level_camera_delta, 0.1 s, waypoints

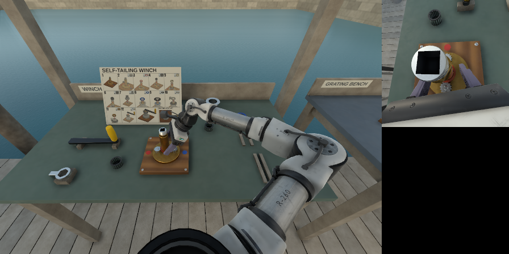R -107 507 432, -57 82 -12, -21 0 98, 66. Base. Camera 571, 0 68 74, 100 0 0

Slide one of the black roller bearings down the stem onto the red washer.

R502493500499500500500 B500500500
